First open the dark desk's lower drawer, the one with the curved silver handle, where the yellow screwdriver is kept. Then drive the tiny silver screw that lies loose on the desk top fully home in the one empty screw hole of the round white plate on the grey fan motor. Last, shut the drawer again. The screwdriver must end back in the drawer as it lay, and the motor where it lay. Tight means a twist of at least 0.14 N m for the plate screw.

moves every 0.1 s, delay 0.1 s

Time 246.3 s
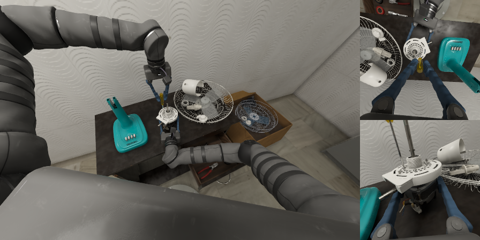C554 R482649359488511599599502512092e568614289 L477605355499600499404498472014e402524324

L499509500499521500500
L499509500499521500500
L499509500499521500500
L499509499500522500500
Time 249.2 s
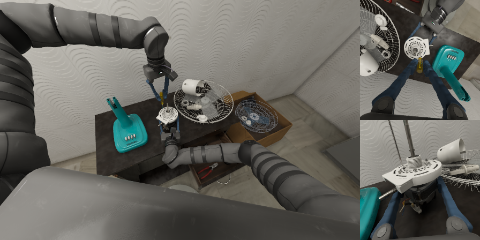C554 R482649359488511599599502512092e568614289 L477604355498600499423498436014e402523324

L499500500501459500500
hold
L500500500500491500500
hold
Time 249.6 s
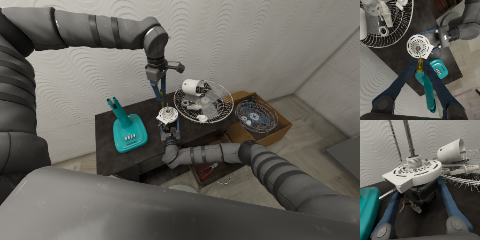C554 R482649359488511599599502512092e569614289 L477604355499600499467499406014e401525324

hold
hold
L500501501
L499503500501500500500
L499505500
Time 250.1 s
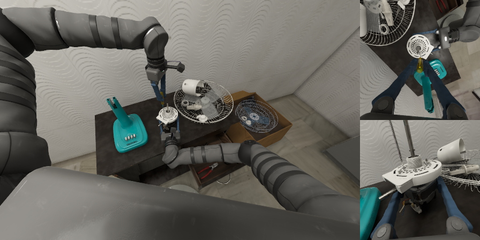C554 R482649359488511599599502512092e568614289 L477604355499600499469499405014e402525324

L499507500
L500508500
L500508500
L500510500
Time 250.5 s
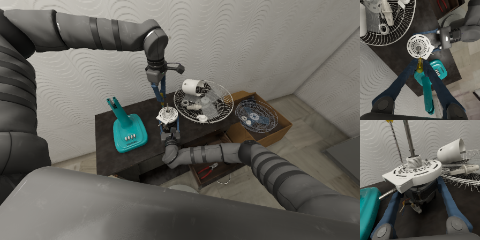C554 R482649359488511599599502512092e568614289 L477605355499600500469499405014e401526325

L499513500
hold
hold
hold
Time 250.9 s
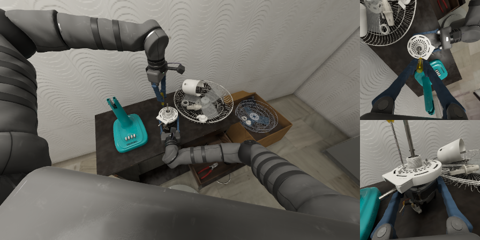C554 R482649359488511599599502512092e568614289 L477606355499600500469500405014e402526325

L498513499499504500500
L498513498499507500500
L498513498499511500500
L498513498499512500500
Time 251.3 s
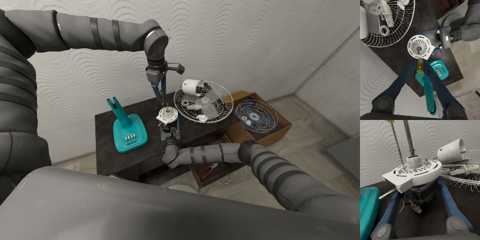C554 R482649359488511599599502512092e568614289 L477606355499600500465500406014e401526325

L499513498499513501500
L499513498499513501500
L499513498499513501500
L497513499499513500500
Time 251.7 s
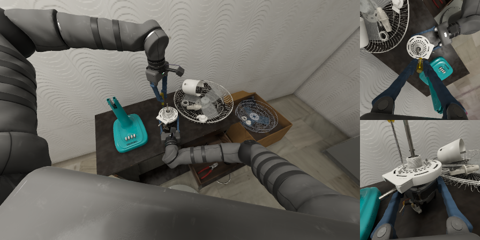C554 R482649359488511599599502512092e568614289 L478606355499600500452500412014e402526325

L497513499499512500500
L497513499499512500500
L498513499499513501500
L498513499499513501500
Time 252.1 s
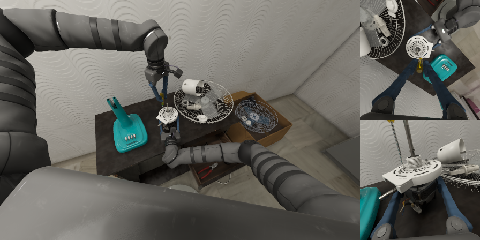C554 R482649359488511599599502512092e568614289 L477606355500600500441500419014e401526325

L498513499499513501500
L498513499499513501500
L498513499499513501500
L498513499499513501500
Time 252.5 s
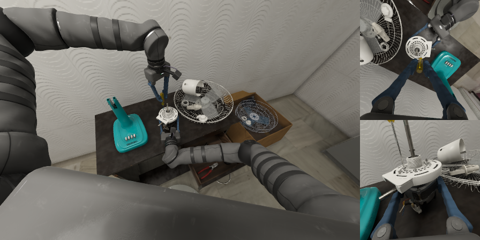C554 R482649359488511599599502512092e568614289 L477606355499600500430499429014e402525325

L497513499499512500500
L497513499499512500500
L497513499499513500500
L498513498499513501500
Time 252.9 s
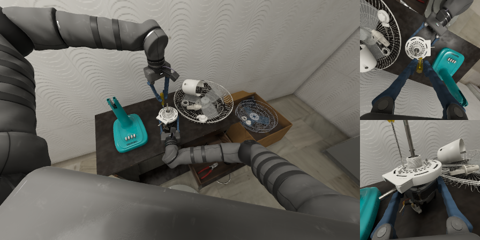C554 R482649359488511599599502512092e568614289 L477606355500600500421500439014e402525325

L498513499499513501500
L498513499499513501500
L498513499499513501500
L498513498499513501500
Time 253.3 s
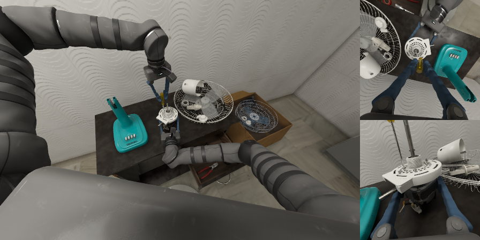C554 R482649359488511599599502512092e568614289 L477606355500600499413499451014e402524325

L498513497500513501500
L498513498499513501500
L498513498499513501500
L497513498499513500500
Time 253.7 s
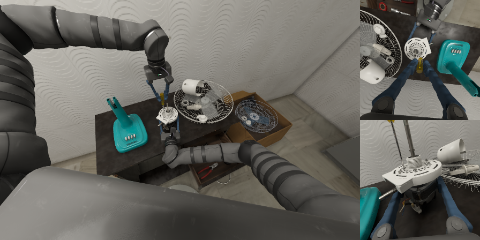C554 R482649359488511599599502512092e568614289 L478606355499600500407499463014e402524324

L497513498499513500500
L497513498499512500500
L498513498499510501500
R500500501500500500500 L500500501500499500500
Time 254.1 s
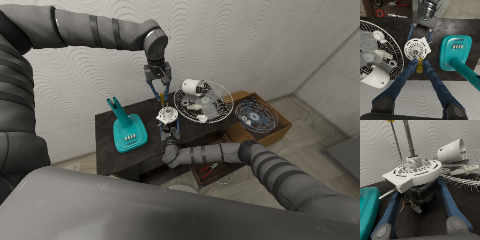C554 R482649359488511599599502512092e568614289 L477606355500600500403500476014e402524324

hold
hold
hold
hold
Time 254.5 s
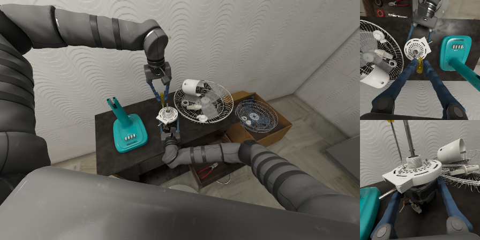C554 R482649359488511599599502512092e568614289 L477606355500600499404500474014e402524324

L500504500
L500507500
L500511500
L500513500
L500514500
hold
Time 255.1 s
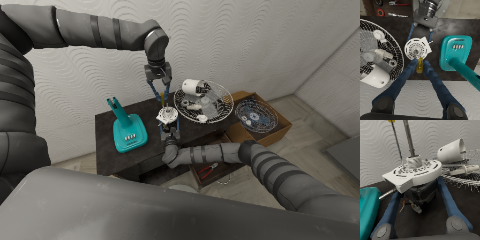C554 R482649359488511599599502512092e568614289 L478606356500600500404500474014e402524324

L498514499499503500500
L497513499499506500500
L497513499499508500500
L497513499499508500500
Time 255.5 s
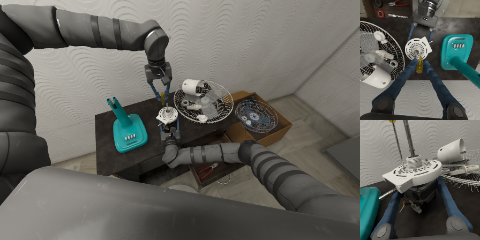C554 R482649359488511599599502512092e568614289 L478606356500600500403500477014e402524325

L499513498499507501500
hold
hold
L498513499
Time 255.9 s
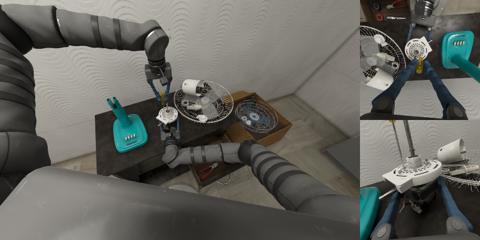C554 R482649359488511599599502512092e568614289 L478606356500600500401500483014e403524325

L497513499499501500500
hold
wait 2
L497513499499504500500
L497513498499507500500
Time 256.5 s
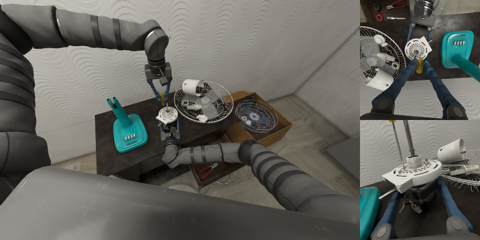C554 R482649359488511599599502512092e568614289 L478606356500600500401500484014e402524324

L497513498499508500500
L498513498
hold
hold
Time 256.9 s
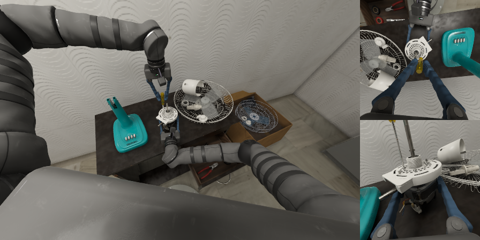C554 R482649359488512599599501512092e568614289 L478606356501600500401501490014e402524324

hold
L498504499
R500500500500500500518 L498497499
L498495499
L499495499
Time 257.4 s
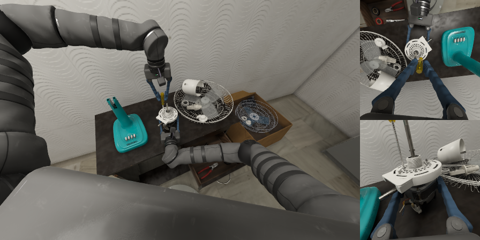C554 R482649359488512599599501512092e568614289 L478606355501600500400500491014e402523324

hold
R500501500
L500499500
R500500498 L500499500500499500500
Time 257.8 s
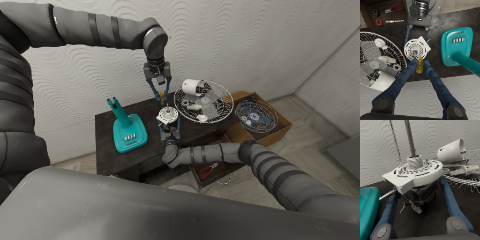C554 R482649359488512599599501512110e568614289 L477605355500600499400500491014e402523324

R501499487 L501494500500494501500
R503497473 L501489500500486501500
R506495452 L501481500500470502500
R510492437500500501500e517521472 L500476499500453502500
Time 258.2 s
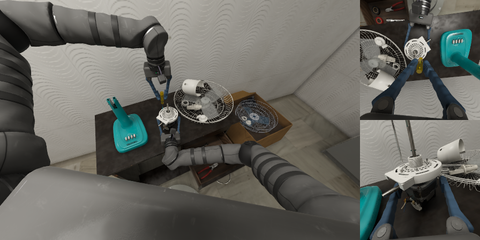C554 R482649356488512599599501512110e569615288 L478603355500600499401500485014e402522324

R514487432497502506500e519524467 L500474500500441502500
R519482438494505512500 L501473500500436502500
R526475456489508521500 L500474500500434501500
R532469475484511528500 L501475501500433501500
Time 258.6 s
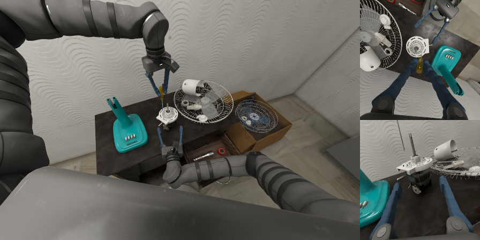C554 R486646336488514598599507511110e575622278 L478595355498600499425498434014e403519323

R537465491480513532500 L500476500501433501500
R540463501478514534460 L499477500501433501500
R542465508476514533460e519507476 L497477500501433501500
R543467513474514533460e514506479 L495477501501433501500
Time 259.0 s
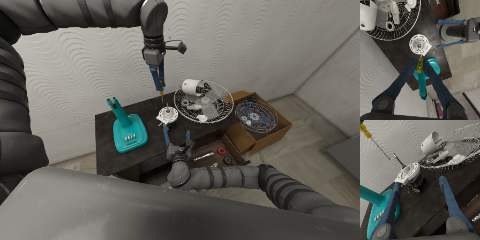C554 R497636330493532595592539494110e584627267 L478587355499600498489498401014e403517322

R544471519473514532500e508505485 L498479501502433500500
R545473524473514532460 L503482503502433499500
R544474527476515533460 L515486506504433498500
R543473528479515534466 L525489511505433496500
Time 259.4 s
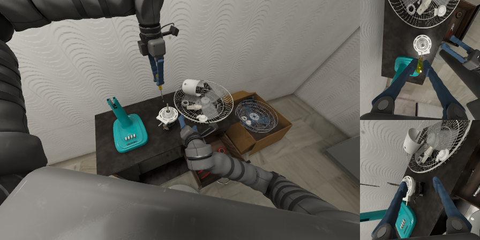C554 R511626335491556583570563465069e588629262 L477581355500600499559500419014e401516321

R540471527483516536500 L535493514506434492500
R537467526486517538500 L540495518508435487500
R533463526489517540500 L547498521510436482500
R530458527492515541500 L552501522512438477500
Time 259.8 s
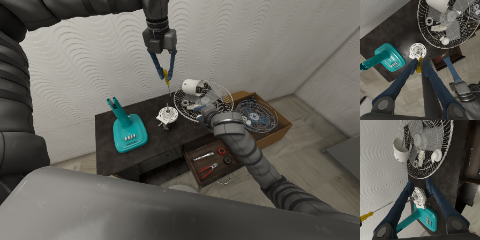C554 R524617344480566572534574441035e589628261 L486578359505600507598497480014e406518324

R527451532494512540500e509493507 L557505524510441470500e509528513
R525444537496508538500e508488516 L561508524508445464500e505539513
R520440544496502533500e508480530 L564511526504449458500e503551514
R516440547496497527500e508472540 L564514525502455455500e503561513
